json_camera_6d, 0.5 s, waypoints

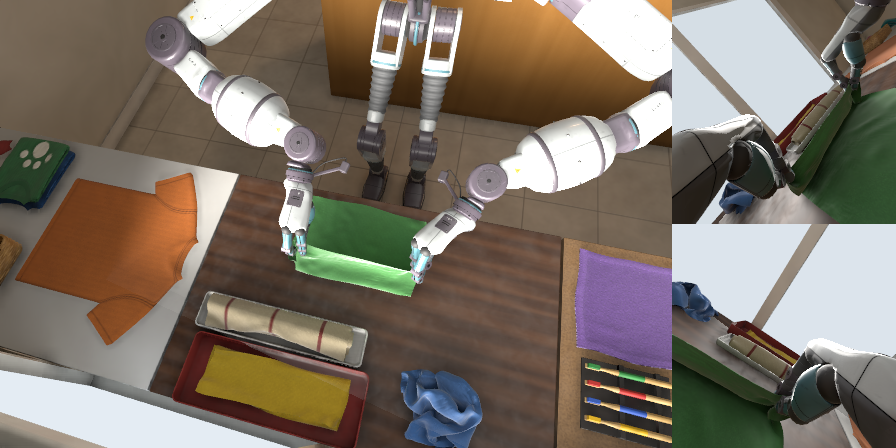R -91 59 1047, -4 75 67, -26 63 -73, 0, tips 20 50 153, 32 60 154, 6 61 154. L 194 110 1000, -19 78 60, 69 -33 65, 0, tips 14 -57 150, 30 -55 152, 7 -67 158. Base. Camera 1812, -7 -45 -89
{"right": {"position": [-0.091, 0.059, 1.047], "rotation": [0.964, 0.207, -0.168, -0.263, 0.634, -0.727], "gripper": 0.000, "thumb": [0.020, 0.050, 0.153], "index": [0.032, 0.060, 0.154], "middle": [0.006, 0.061, 0.154]}, "left": {"position": [0.194, 0.110, 1.000], "rotation": [-0.700, -0.533, 0.476, 0.689, -0.329, 0.645], "gripper": 0.000, "thumb": [0.014, -0.057, 0.150], "index": [0.030, -0.055, 0.152], "middle": [0.007, -0.067, 0.158]}, "base": [0.000, 0.000, 0.000]}

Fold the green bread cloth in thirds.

{"right": {"position": [-0.083, 0.044, 1.081], "rotation": [0.964, 0.209, -0.167, -0.252, 0.496, -0.831], "gripper": 0.000, "thumb": [0.025, 0.080, 0.140], "index": [0.028, 0.041, 0.144], "middle": [0.007, 0.050, 0.149]}, "left": {"position": [0.206, 0.095, 1.031], "rotation": [-0.703, -0.463, 0.539, 0.674, -0.195, 0.712], "gripper": 0.000, "thumb": [0.024, -0.080, 0.141], "index": [0.028, -0.041, 0.145], "middle": [0.007, -0.051, 0.149]}, "base": [0.000, 0.000, 0.000]}
